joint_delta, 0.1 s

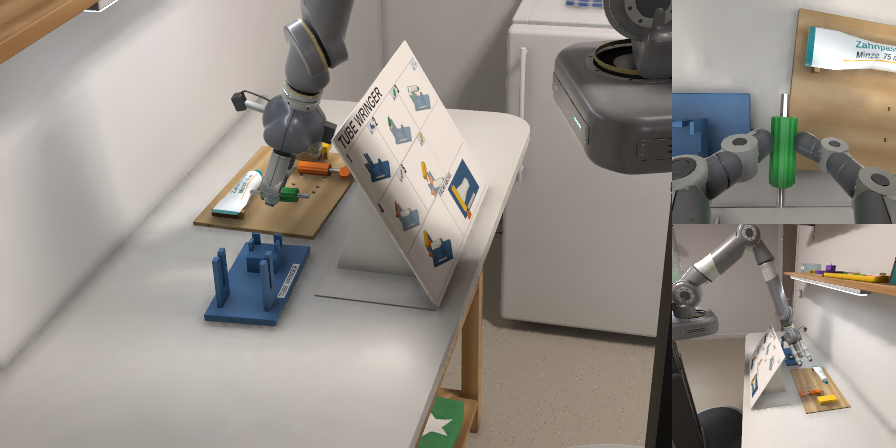R joints 12 44 -10 117 47 0 43, 570 -221 102, 27 -22 -94, -32 -94 12, 16, tips 0 -21 174, 30 127 155, 0 18 177, -30 120 161. Torso joints 880. Base. Camera 524 1407 911, -3 -88 -48, -100 6 -5

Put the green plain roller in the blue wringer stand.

R362495417510525529541486t500519492i500500500m500468485r500504496
